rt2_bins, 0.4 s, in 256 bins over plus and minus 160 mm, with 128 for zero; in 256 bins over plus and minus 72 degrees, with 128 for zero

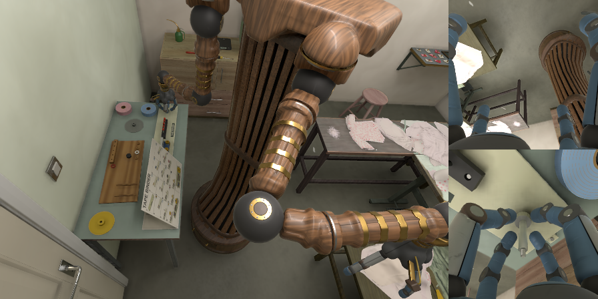R 12 -706 50, 0 -1 -100, -71 -71 0, 36, tips 0 -28 179, 29 0 179, 0 28 179, -29 0 179. L 219 690 601, 0 0 -100, 94 -34 0, 195, tips 0 110 179, 110 0 179, 0 -110 179, -110 0 179. Base. Camera 734 451 1339, -48 -38 -79, -71 70 10

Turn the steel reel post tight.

0 128 128 125 128 128 202 208 128 128 128 128 128 128 128 128 128 128 128 128 128 128 128 128 128 128 0 128 128 128 128 128 128 128 128 128 128 128 128 128 128 128
